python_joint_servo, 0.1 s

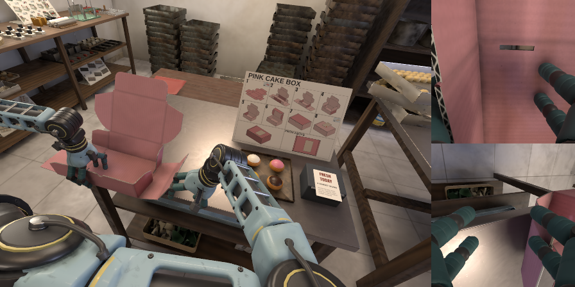R joints 57 88 -72 118 -70 63 107, 378 -273 918, 2 50 -86, -7 86 50, 55, tips 19 -36 131, 19 35 131, -19 36 131, -19 -36 131. L joints 73 34 -92 111 -109 84 80, 397 71 865, 3 0 -100, 100 2 3, 65, tips 19 43 130, 19 -39 131, -19 -39 131, -19 43 131. Torso joints 705. Base. Camera 44 -416 1447, 74 14 -66, 26 -96 8
right.servo_j([0.992, 1.537, -1.256, 2.061, -1.221, 1.095, 1.865])
right.gripper.move(0.055)
right.move_thumb(0.019, -0.036, 0.131)
right.move_index(0.019, 0.035, 0.131)
right.move_middle(-0.019, 0.036, 0.131)
right.move_ring(-0.019, -0.036, 0.131)
left.servo_j([1.276, 0.585, -1.604, 1.938, -1.900, 1.468, 1.389])
left.gripper.move(0.065)
left.move_thumb(0.019, 0.043, 0.130)
left.move_index(0.019, -0.039, 0.131)
left.move_middle(-0.019, -0.039, 0.131)
left.move_ring(-0.019, 0.043, 0.131)
torso.move(0.705)
base.move(0.000, 0.000, 0.000)

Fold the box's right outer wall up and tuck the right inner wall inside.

right.servo_j([1.059, 1.442, -1.191, 2.099, -1.252, 1.179, 1.954])
right.move_index(0.019, 0.036, 0.131)
right.move_middle(-0.019, 0.044, 0.132)
left.servo_j([1.267, 0.575, -1.607, 1.910, -1.881, 1.467, 1.369])
left.gripper.move(0.062)
left.move_thumb(0.019, 0.039, 0.131)
left.move_ring(-0.019, 0.039, 0.131)
